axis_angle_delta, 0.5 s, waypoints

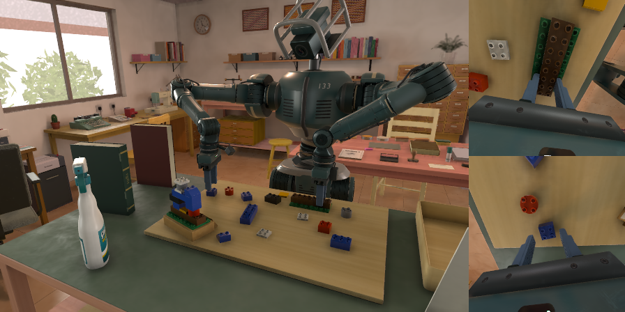R 369 -271 58, 0 0 -100, 98 20 0, 50. L 312 109 41, 0 0 -100, -100 0 0, 30. Base. Camera 1236 280 474, -85 -44 -29, -46 89 -3

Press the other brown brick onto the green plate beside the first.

right position: 0.1 0.1 0.0; rotation: -0.10 0.99 -0.02 0.1
left position: 0.0 0.1 0.1; rotation: -0.68 0.45 -0.58 0.8; gripper: 0.0
base: 0.0 0.0 0.0
